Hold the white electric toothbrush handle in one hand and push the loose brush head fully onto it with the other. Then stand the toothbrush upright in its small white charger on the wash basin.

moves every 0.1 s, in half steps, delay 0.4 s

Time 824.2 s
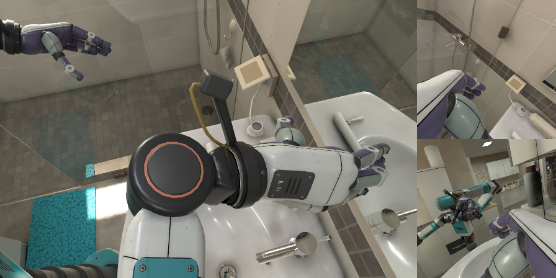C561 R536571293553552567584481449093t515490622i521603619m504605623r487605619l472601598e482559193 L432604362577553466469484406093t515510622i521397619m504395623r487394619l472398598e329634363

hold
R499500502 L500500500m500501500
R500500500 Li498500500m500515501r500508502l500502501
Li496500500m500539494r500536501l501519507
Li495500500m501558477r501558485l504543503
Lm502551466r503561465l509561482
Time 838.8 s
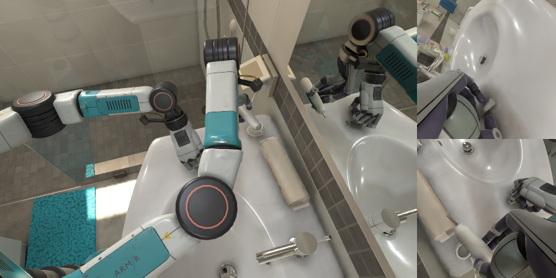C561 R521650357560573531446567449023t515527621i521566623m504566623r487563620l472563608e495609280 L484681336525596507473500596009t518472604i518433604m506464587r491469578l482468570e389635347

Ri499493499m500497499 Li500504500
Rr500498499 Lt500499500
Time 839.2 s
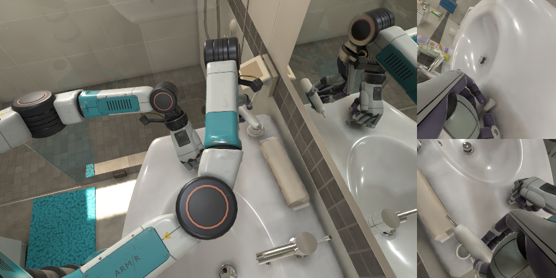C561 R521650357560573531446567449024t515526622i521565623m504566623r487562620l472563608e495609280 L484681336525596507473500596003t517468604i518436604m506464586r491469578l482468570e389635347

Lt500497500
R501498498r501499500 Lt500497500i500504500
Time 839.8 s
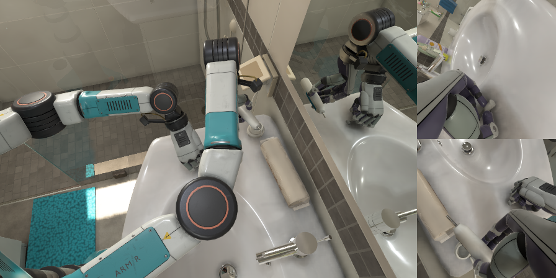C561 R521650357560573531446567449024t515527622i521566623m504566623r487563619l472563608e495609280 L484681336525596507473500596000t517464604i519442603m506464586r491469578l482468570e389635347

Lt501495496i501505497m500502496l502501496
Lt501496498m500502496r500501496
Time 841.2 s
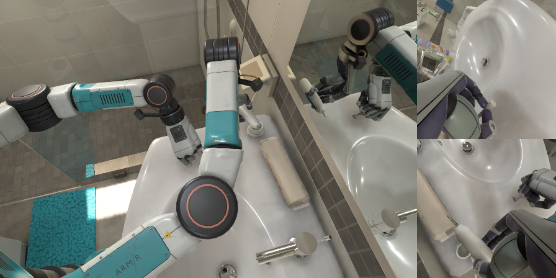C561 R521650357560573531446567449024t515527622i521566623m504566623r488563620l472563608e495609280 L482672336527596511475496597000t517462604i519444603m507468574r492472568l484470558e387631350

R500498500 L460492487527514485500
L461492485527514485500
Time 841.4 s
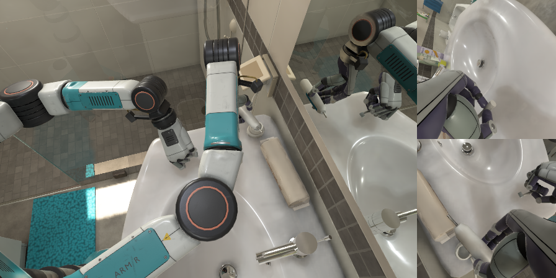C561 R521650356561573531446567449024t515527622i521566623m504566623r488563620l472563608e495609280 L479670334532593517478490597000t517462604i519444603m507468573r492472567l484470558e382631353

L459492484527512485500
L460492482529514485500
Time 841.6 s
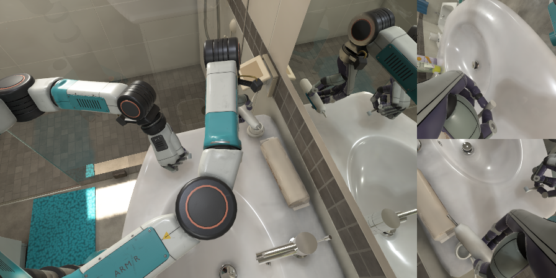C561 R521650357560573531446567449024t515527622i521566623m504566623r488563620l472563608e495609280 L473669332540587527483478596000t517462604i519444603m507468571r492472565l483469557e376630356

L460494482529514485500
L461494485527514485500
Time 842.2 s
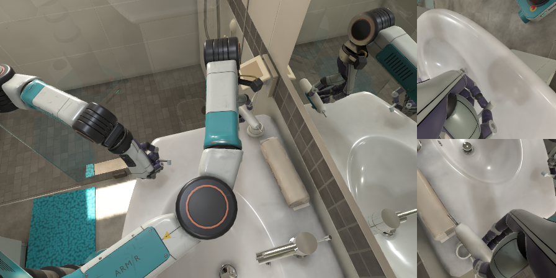C561 R521650357560573531446567449024t516527622i521566623m504566623r488563620l472563608e495609280 L461666328560566545490450586000t517462604i519444603m507467570r492471564l483469557e362628362

R494500504 L562478511531512486500
R483500511t500512497r500498499 L569476511531510486500
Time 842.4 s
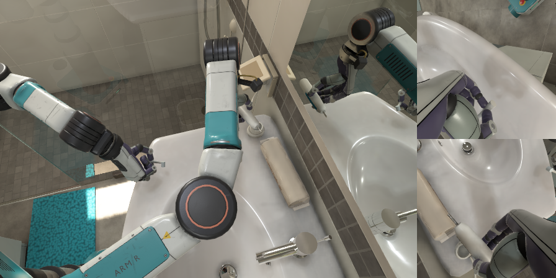C561 R521650357560573531446567449024t516527622i521566623m504566623r488563620l472563608e495609280 L458665327566558549491442581000t517462604i519444603m507467570r492471564l483469557e359627363

R467498519 L569476511531510486500
R451498526 L566476512529512485500
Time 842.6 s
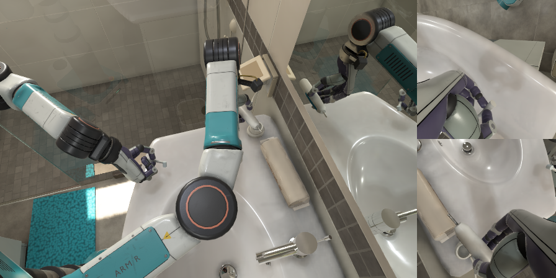C561 R521650357560573531446567449024t516527622i521566623m504566623r488563620l472563608e495609280 L462662327571548551491433574000t517462604i519444603m507467570r492471564l483469557e360626363

R443498532 L568476513529512485500
R442498534r500499500 L568476513532510484500
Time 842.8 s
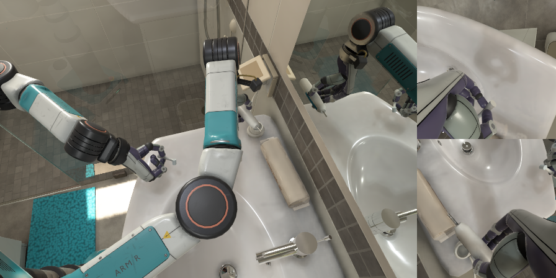C561 R520650358560573531446567449024t516527622i521566623m504566623r488563620l472563608e495609280 L470659329576538553491425566000t517462604i519444603m507467570r492471564l483469557e365625362

R451498528 L569476511532510484500
R462498522 L568478513531512486500
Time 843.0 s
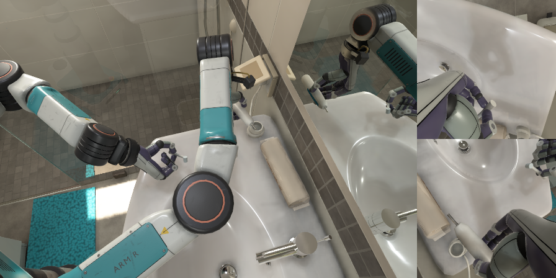C561 R516650360560573531446567449024t515527622i521566623m504566623r487562619l472563608e493609282 L477656330580527554489419557000t517462604i519444603m507467570r492471564l483469557e370623360

R478500513 L570478514529512485500
L570476514529512485500
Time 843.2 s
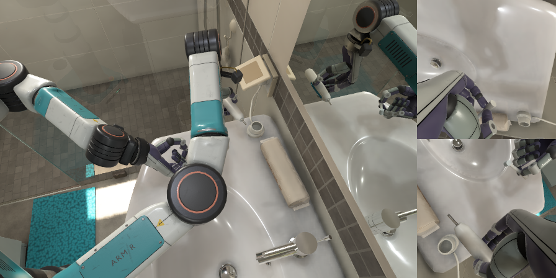C561 R509650364560573532446567449024t515527622i521566623m504566623r487562619l472563608e491609286 L485653332583516553487413548000t517462604i519444603m507467570r492471564l483469557e375622359

R498498499 L567478515528510487500
L561482519524508488500
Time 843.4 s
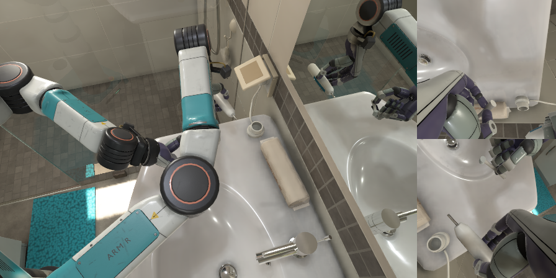C561 R504650367561573531446567449024t515527622i521566623m504566623r487563620l472563608e488609289 L493650333586505551483409538000t517462604i519444603m507467570r492471564l483469557e379621357

L550486526516506491500
R497500501 L538492534e516510487
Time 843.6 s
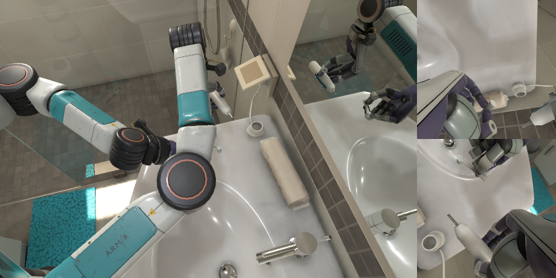C561 R502650368561573531446567449024t515527622i521566623m504566623r487563620l472563608e486609291 L501648335588495547480406528000t517462604i519444603m507467570r492471564l483469557e384620354

L529496535e511514489
L521498529500500500500
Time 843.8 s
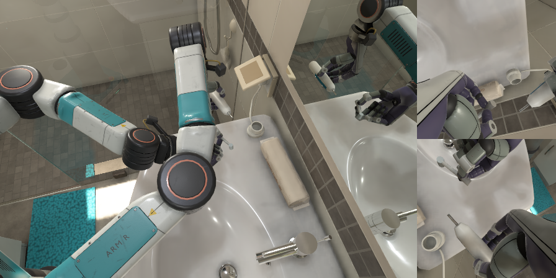C561 R502650368560573531446567449024t515527622i521566623m504566623r487563620l472563608e486609291 L508645336589486543476405519000t517462604i519444603m507467570r492471564l483469557e388619352

L514496518
R501498498
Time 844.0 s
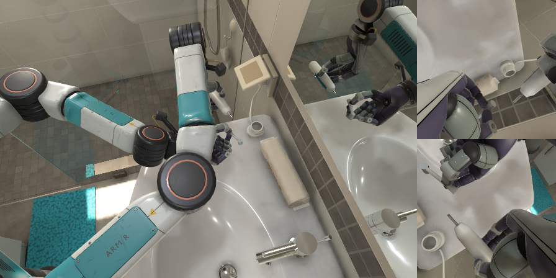C561 R502650368560573531446567449024t515527622i521566623m504566623r487563620l472563608e486609291 L513644338590482541474405515000t517462604i519444603m507467570r492471564l483469557e391619350

L500500500
hold
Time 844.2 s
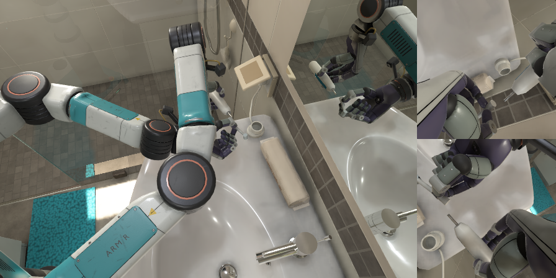C561 R502650368560573531446567449024t515527622i521566623m504566623r487563620l472563608e486609291 L517643343590482540474405514000t517462604i519444603m507467570r492471564l483469557e392621348

hold
R498498499499500502500 L499498497503500493500
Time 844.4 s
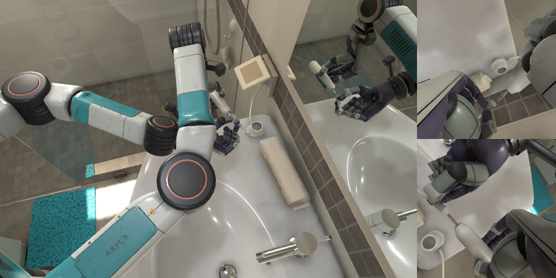C561 R502650368560573531446567449024t515527622i521566623m504566623r487563620l472563608e486609291 L518643344590481540474405514000t517462604i519444603m507467570r492471564l483469557e393620348

R499498497498500506500 L499498497504500484500
R500496496497502507500 L498500495506500479500
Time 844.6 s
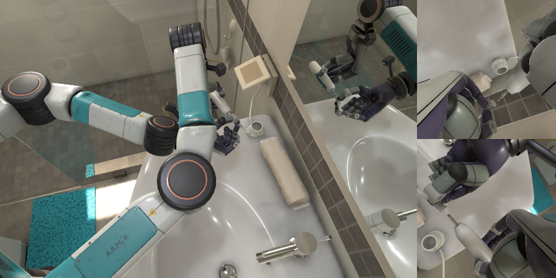C561 R502650368560573531446567449024t515527622i521566623m504566623r487563620l472563608e486609291 L518643344590481540474405514000t517462604i519444603m507467570r492471564l483469557e393620348

R500494494496504509500 L497498492507502475500
R500494494496504509500 L497496492506502472500
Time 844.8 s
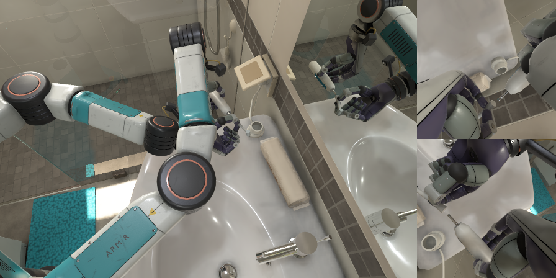C561 R502650368560573531446567449024t515527622i521566623m504566623r487563620l472563608e486609291 L518643345589481540473405514000t517462604i519444603m507467570r492471564l483469557e393620348

R498496493496504509500 L496496494507500471500
R498498493496504509500 L496498494510500469500e490562481
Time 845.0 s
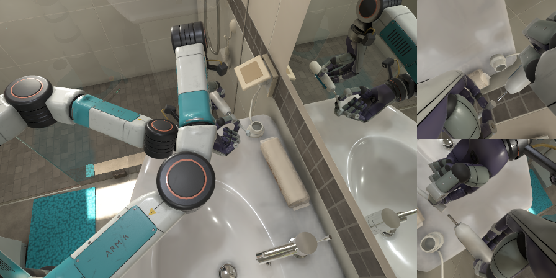C561 R502650368558575530444565448024t515527622i521566623m504566623r487563620l472563608e486609291 L518642344588474540466407512000t517462604i519444603m507467570r492471564l483469557e392623348

R501496492496502509500 L497498492509500471500e494550483
R500496494497502507500 L498498493507500477500
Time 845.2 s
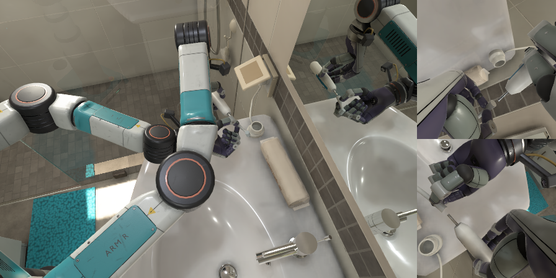C561 R502650367557577529441562448024t515527622i521566623m504566623r487563620l472563608e486608291 L518642343586467539460409510000t517462604i519444603m507467570r492471564l483469557e391629347

R499498497496502505500 L497500497505500482500e497528486
R499496502 L496498499
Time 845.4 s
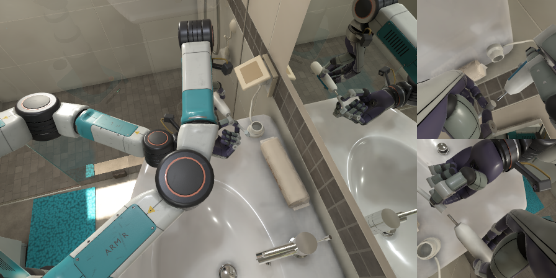C561 R502650366554580526438559448024t515527622i521566623m504566623r487563620l472563608e486608292 L517641343581454537448415508000t517462604i519444603m507467570r492471564l483469557e389636346

R497496501 L497498501
hold
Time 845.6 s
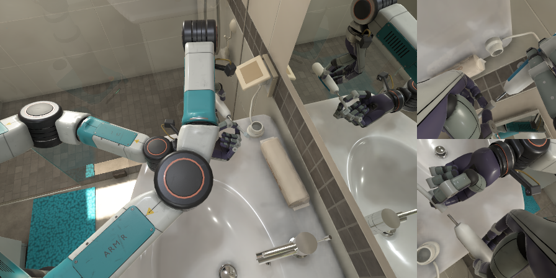C561 R502649365551582525435556448024t515527622i521566623m504566623r487563620l472563608e485608292 L517640341575445536439421506000t517462604i519444603m507467570r492471564l483469557e389642344

hold
R501500496 L501500496
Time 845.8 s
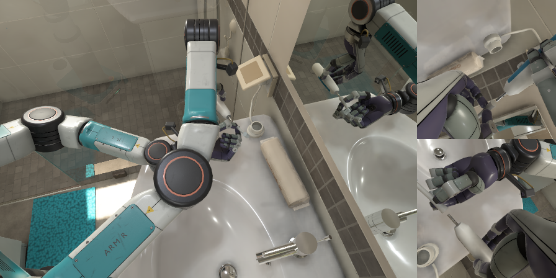C561 R502649365550583523434554448024t515527622i521566623m504566623r487563620l472563608e485608292 L516640341572440535435424504000t517462604i519444603m507467570r492471564l483469557e388645342

hold
L498500499502500501500
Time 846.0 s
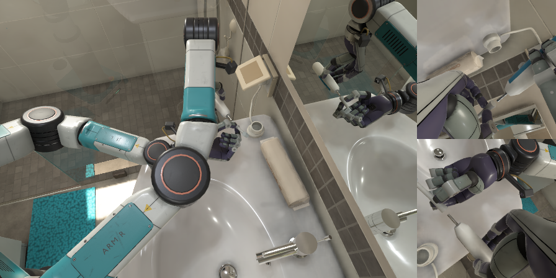C561 R502649365550583523434554448024t515527622i521566623m504566623r487563620l472563608e484607293 L516640342572440535435424504000t517462604i519444603m507467570r492471564l483469557e388645342

L498500506504500501500
L495502513504502501500
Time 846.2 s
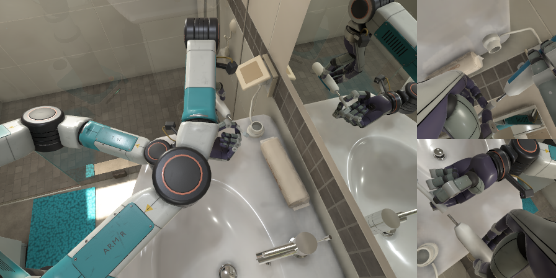C561 R502649365550583523434554448024t515527622i521566623m504566623r487563620l472563608e484607293 L516640342572440535435424504000t517462604i519444603m507467570r492471564l483469557e388645342

L492504516
L491504518502500501500
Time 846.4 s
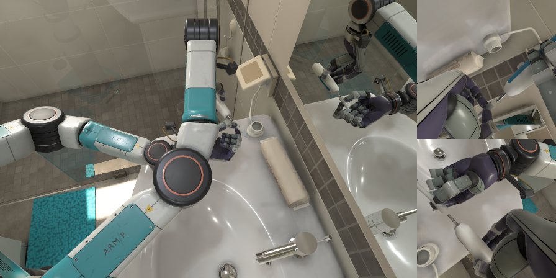C561 R502649365550583523434554448024t515527622i521566623m504566623r487563620l472563608e485608293 L516640341572440535435424504000t517462604i519444603m507467570r492471564l483469557e388645342

L492504516
L492504514
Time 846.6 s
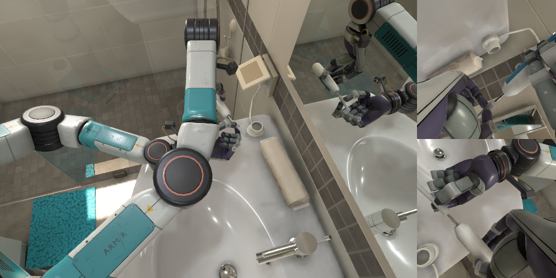C561 R502649365550583523434554448024t515527622i521566623m504566623r487563620l472563608e485608292 L516640342573440534435424503000t517462604i519444603m507467570r492471564l483469557e388645342

L493504512
L496502509
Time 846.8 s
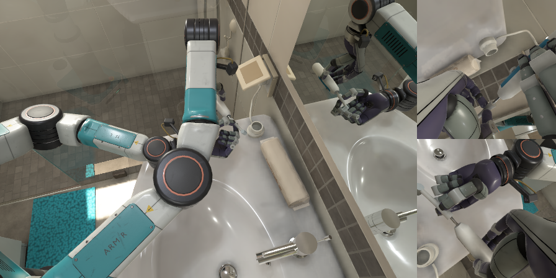C561 R502649365550583523434554448024t515527622i521566623m504566623r487563620l472563608e485608292 L515641344573440533436423503000t517462604i519444603m507467570r492471564l483469557e387645344

L498502506
R500498500 L498502506
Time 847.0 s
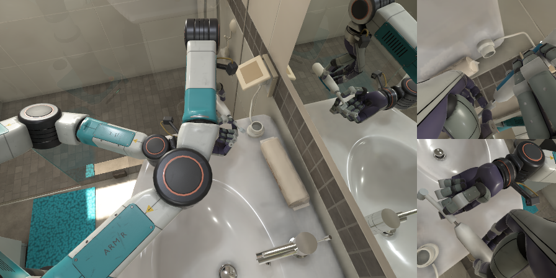C561 R502649365550583523434554448024t515527622i521566623m504566623r487563620l472563608e485608292 L514642346573440533436423503000t517462604i519444603m507467570r492471564l483469557e386645344

hold
hold
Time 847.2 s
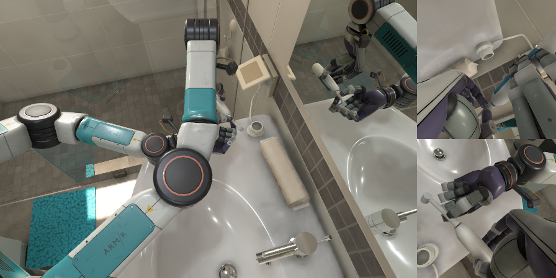C561 R502649365550583523434554448024t515527622i521566623m504566623r487563620l472563608e485608292 L514642347573440533436423503000t517462604i519444603m507467570r492471564l483469557e385645345

Rt502512496i500494499
L500500500
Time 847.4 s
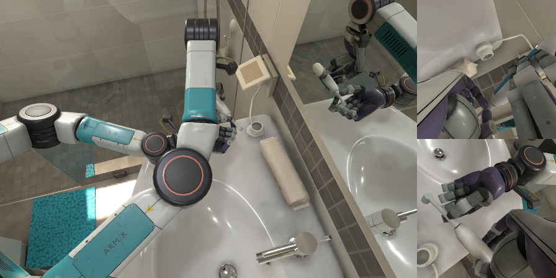C561 R502649365550583523434554448024t514527622i521566623m504566623r487563620l472563608e485608293 L514642348573440533436423503000t517462604i519444603m507467570r492471564l483469557e385645345

Rt503519493i500490498m500494498r501497499 Lt502490495i502509495m500500501
Rt504526490i500486497m500492497r501496499 Lt503486492i503512492
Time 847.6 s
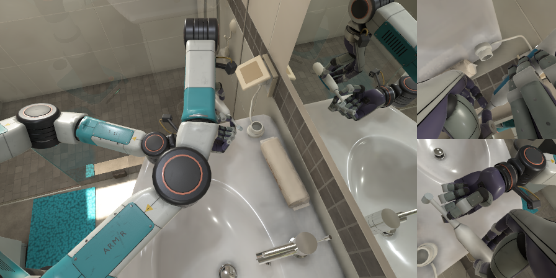C561 R501649365550583523434554447024t514527622i521566623m504566623r487563620l472563608e484608293 L513642348573440533436423503000t517462604i519444603m507467570r492471564l483469557e384645345

Rt504526489i500485496 L499500502498502499500
R502498494t504527489i500484496m500490497l500498500 L499500504496504499500t503486491i503513491
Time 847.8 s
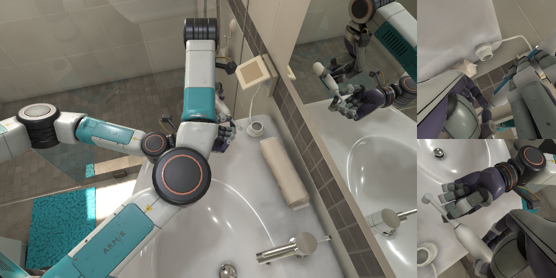C561 R502649365550583523434554447024t514527622i521566623m504566623r487563620l472563608e484608293 L513642348573440533436423503000t517462604i519444603m507467570r492471564l483469557e384645345

R503496493 L497498503494504498500i503513491m500500499
R504494491 L496498505494504498500
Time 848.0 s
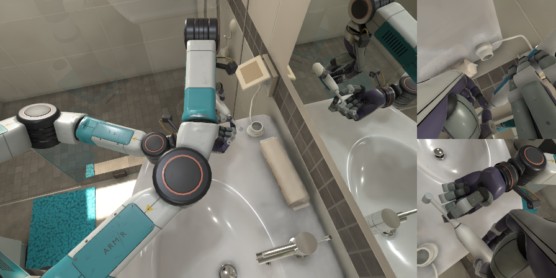C561 R502649365550583523434554448023t514527622i521566623m504566623r488563620l472563608e484608293 L513642348573440533436423503000t517462604i520444603m507467570r492471564l483469557e384645345

R504494489 L495500507493504497500
R506494485e515492484 L495502507493504497500
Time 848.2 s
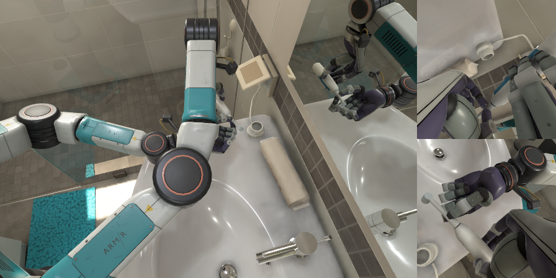C561 R502649365550583523434554448023t514528622i521566623m504566623r488563620l472563608e485607293 L514642348573440532436424505000t517461604i519445603m507467571r492471564l483469557e384646345

R508494484e515486484 L495502507494504498500
R510494485t507528489e513486483 L494502510494504498500
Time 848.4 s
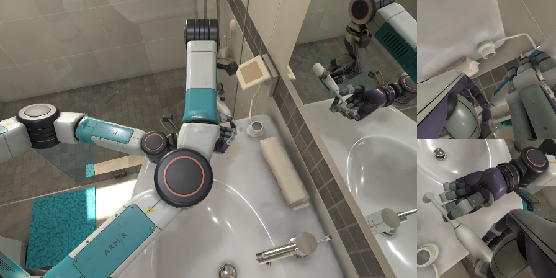C561 R502649365550583523434554448023t514528622i522566623m504566623r488563620l472562608e485608292 L514642347573440532435424508000t517461604i519445603m507467570r492471564l483469557e384646345

R508494484 L493502512493504497500
R508494484 L492504514493504497500
